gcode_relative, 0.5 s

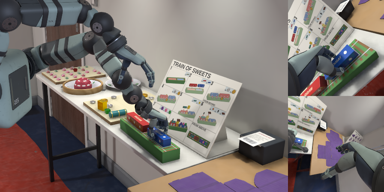R 550 -90 328, 0 0 -100, 100 0 0, 81, tips 13 -10 103, 18 89 104, 3 90 105, -11 90 102. L 609 101 65, 3 0 -100, -81 -59 -3, 20, tips 12 -17 104, 12 -61 106, 5 -38 53, -8 -36 47. Base. Camera 729 -1238 685, -12 94 -33, 99 13 1

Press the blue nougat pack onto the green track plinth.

T2 G91 G1 X-1.3 Y0.0 Z14.6 A0.0 B0.0 C0.0 S28.5
T2 M100 (thumb) -0.1 6.1 0.0
T2 M100 (index) 0.0 -5.4 0.0
T2 M100 (middle) 0.0 0.5 6.6
T2 M100 (ring) 0.0 1.6 5.6
